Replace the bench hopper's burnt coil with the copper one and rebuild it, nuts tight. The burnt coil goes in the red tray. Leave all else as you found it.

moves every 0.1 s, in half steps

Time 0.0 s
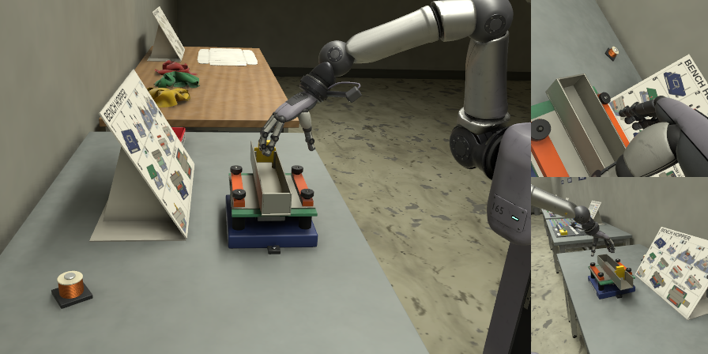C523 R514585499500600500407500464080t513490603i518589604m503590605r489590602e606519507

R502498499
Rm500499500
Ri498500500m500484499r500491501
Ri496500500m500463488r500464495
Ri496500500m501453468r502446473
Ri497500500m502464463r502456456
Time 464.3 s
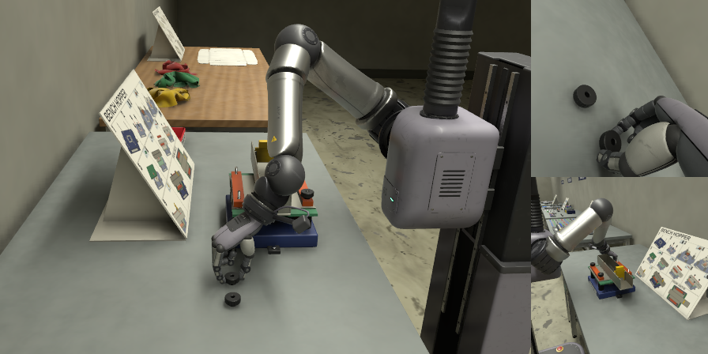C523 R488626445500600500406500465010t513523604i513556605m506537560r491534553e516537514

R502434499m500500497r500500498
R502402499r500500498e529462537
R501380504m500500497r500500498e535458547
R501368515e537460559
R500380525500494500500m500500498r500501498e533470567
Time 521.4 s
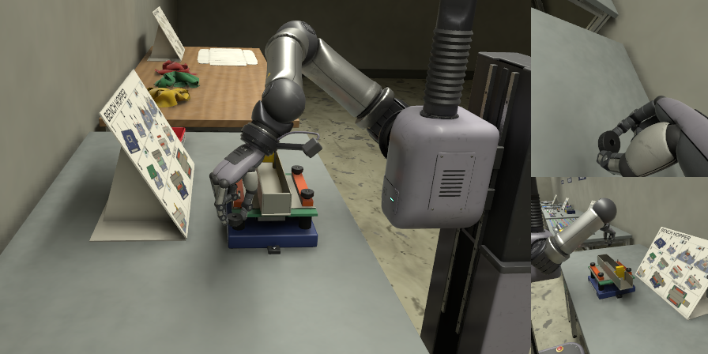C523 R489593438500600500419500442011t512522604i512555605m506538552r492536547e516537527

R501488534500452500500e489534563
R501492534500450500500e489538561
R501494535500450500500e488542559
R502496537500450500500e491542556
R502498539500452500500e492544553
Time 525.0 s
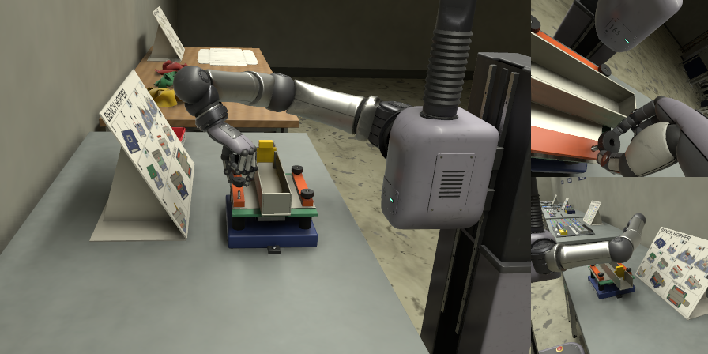C523 R489596484500600500589500455011t512522604i512555605m506538552r492536547e509568549

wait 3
R501500497
R502502493
R504506492502500499500
R504508492
R503508495
R501510497e497510499
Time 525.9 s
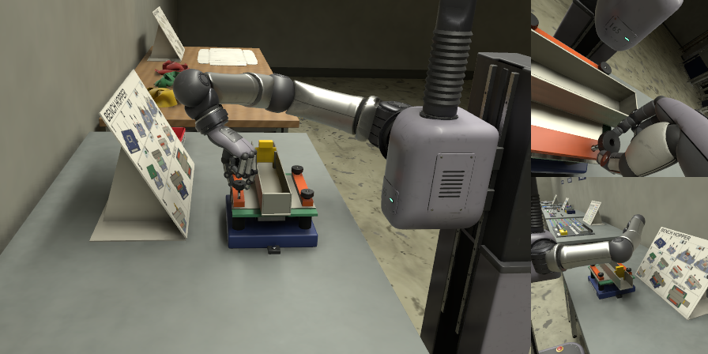C523 R489598483500600501589500455011t512522604i512555605m506538552r492536547e509568548

R501510497e498512501
R502510499
R502510499
R502512499
R501512497
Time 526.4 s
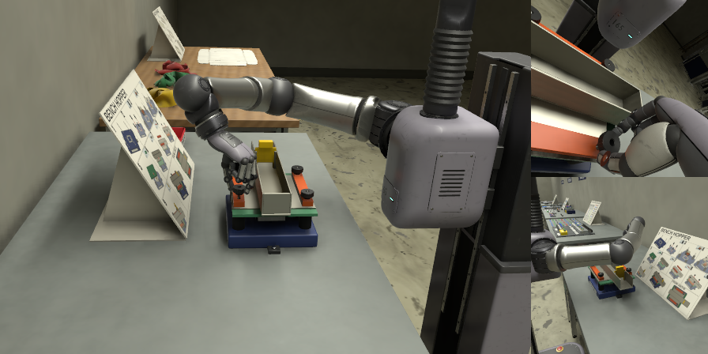C523 R489600483500600501589500455011t512522604i512555605m506538552r492536547e508570549

R501512497
R501510497
hold
hold
R502502499500516500500
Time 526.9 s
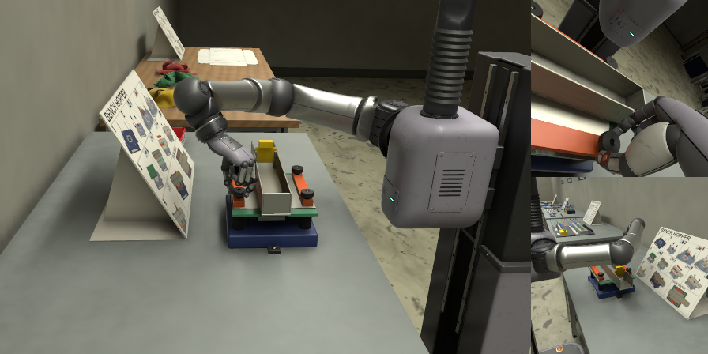C523 R489602483500600501589500455011t512522604i513555605m506538552r492536547e508571549

R503502501498536501500t502519494i503483494
R503502501498576501500t502521493i503481493
R503500501500612500500e549498583
R502500499500640500500t504522492i503481493
R502500499500650500500e570490591
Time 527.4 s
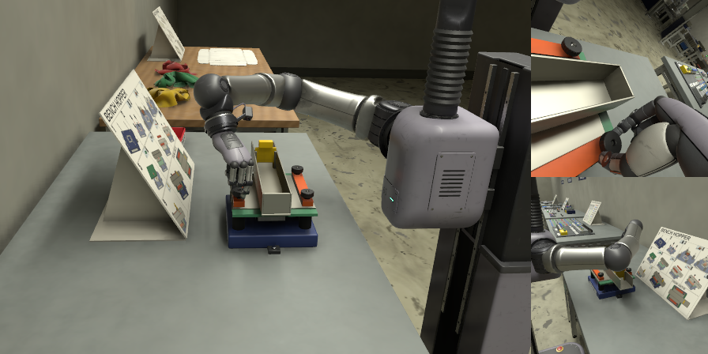C523 R489602483500600501542501409010t510523604i513555605m506538552r492536547e515570561

R502500499498650501500t505521493
R501500497498644501500
R503500497496640501500i504479492e546470537
R503500497496640501500
R503500497496642501500
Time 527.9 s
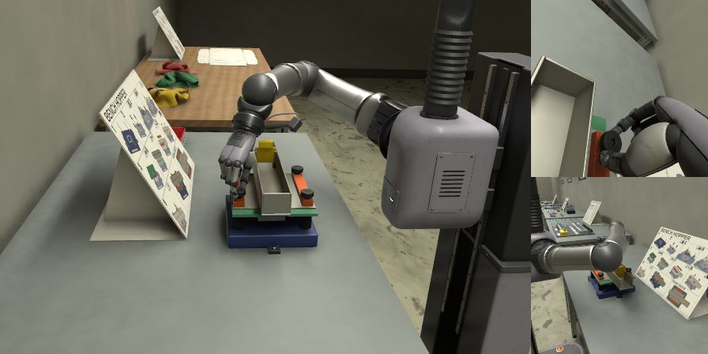C523 R489602483500600502452502412010t511524604i514555605m506538552r492536547e526564572

R503500495498644501500e478456465
R503500495498646501500t506522492i502477491
R501500496499650503500t507523491i502476490
R501500497499652504500t508523491e442442389
R501500497501654504500t508523492i503478492e451430371
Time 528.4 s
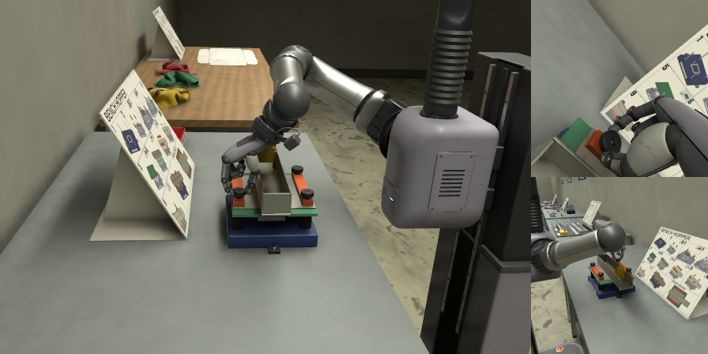C523 R489602483501600499400502509008t508525603i519554605m506538552r492536547e519553560

R500500494503654501500t509525490i499475489e476406358
R500500494504654501500t511530487i499470485e508382348
R501500497504656501500t512529487i501471486e536378343
R502500499505656503500t512526489i502474488e553394341
R502498499503630503500t510524491i502477491e549426370
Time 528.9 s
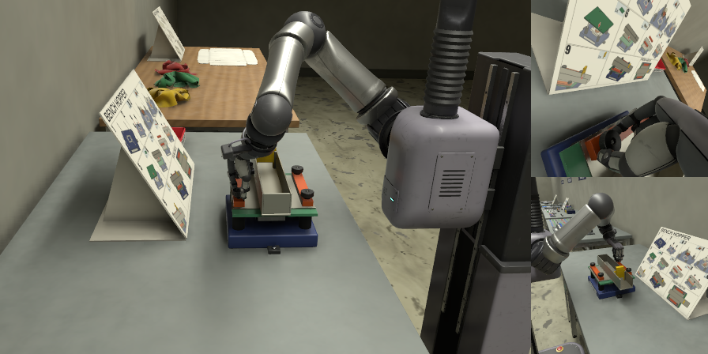C523 R490602483502600500462500593010t514524604i514555605m506538552r492536547e520532529

R501498496501582504500t507521492i502479492
R499498496t504519493i502481493
Rt503517494i502483494
Rt501515495i502485495
hold
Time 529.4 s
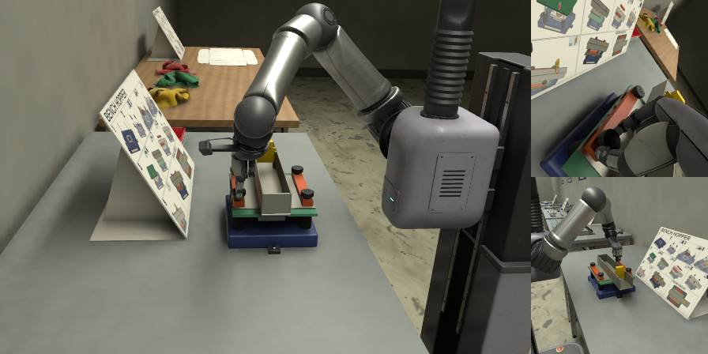C523 R490602483500600500486500599010t516524604i512556605m506538552r492536547e524527519

Rt501511497i502488497
R497500499500490500500t501504499i501496499
R497498499498474501500t500499500i500501500
R496494499498432501500t501498500i500502500
R496488499498392501500t501497500i500503500e526482565
R495482497500362500500t500496500i500503500e530486596
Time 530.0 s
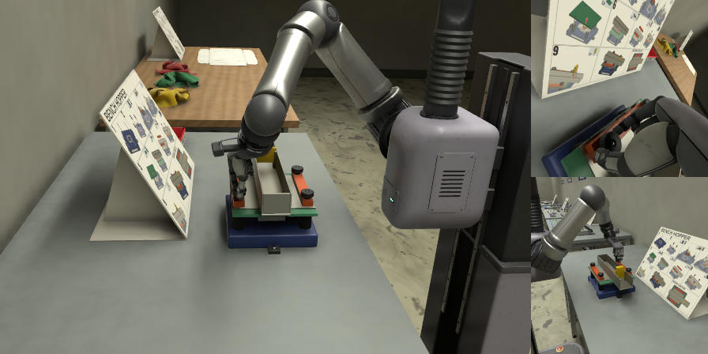C523 R489602483500600500465501594013t516522604i512558605m506538552r492536547e527525524

R495480497501350502500t498495500m500499504r500499504e530500621
R497484499501346502500t497497500m500500505r500498505e526518637
R499490498499346503500m500500506r500498506e524542648
R502496499500346500500t498499500m500500505r500499505e520566649
R502498499500346500500m500500504r500500504
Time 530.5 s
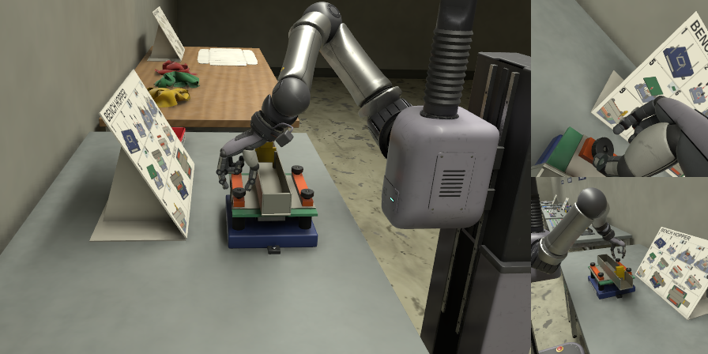C523 R488599483501600500400501502019t514517604i512561605m506537559r492534553e532530551

R500498500501354502500m500500502
R499498498499364503500m500500502
R497498499496374501500e489590563
R497500499498376501500
R498500501498376501500e461584517
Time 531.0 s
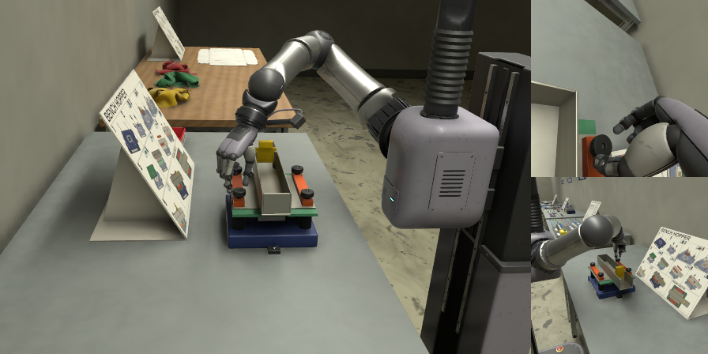C523 R488599483501600501437501423019t513517604i512562605m506537562r492534555e532547569

R498500501498368501500
R499500498498360501500
R503504497498350501500
R507510496498346501500e424536424
R509516497497344499500e424532409
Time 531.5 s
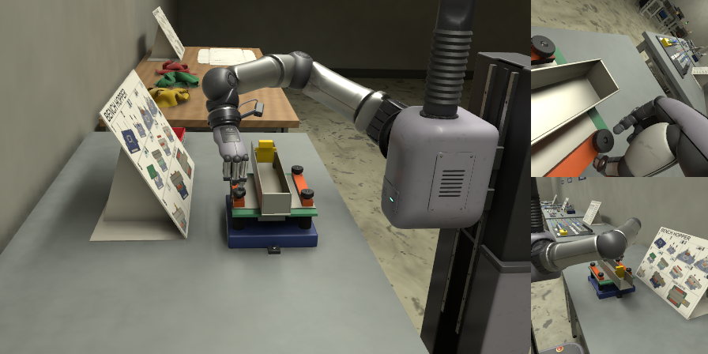C523 R488600483500600501540501408020t513517604i512562605m506537562r492534555e519558562

R509516497497350499500e432526403
R508512497497390499500
R505506496500438500500
R502500499500476500500
hold
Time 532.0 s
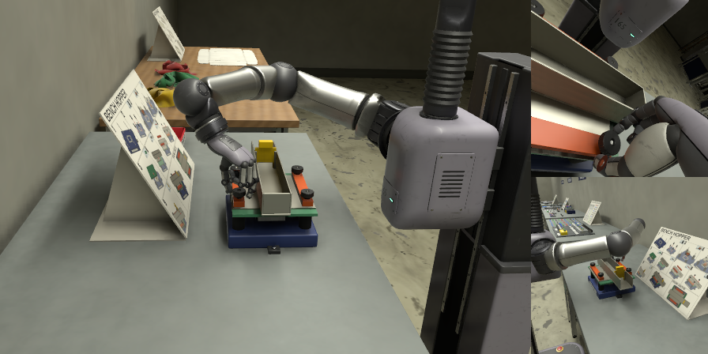C523 R489602483500600500590499456020t513517604i512562605m506537562r492534555e510562549

hold
hold
R501500497501504502500t499504501i500494500
R503500497501508502500
R502500499501514502500t500504500i501494500
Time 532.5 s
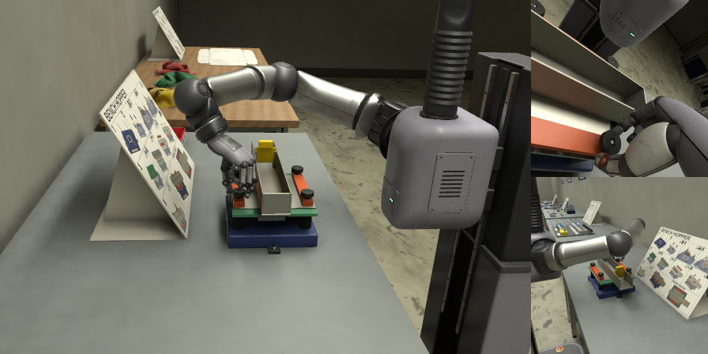C523 R489602483500600500589500455014t512520605i512557606m506537562r492534555e510562549

R502498499500524500500t500503500i500498500
R502498499500564500500t501511497i502489497r500500499
R502498499502606499500t502523492i504477491m500500497r500500498
R502498499500638500500t504531487i506469485e564488592
R504498499500650500500t504529488i504471486r500500498
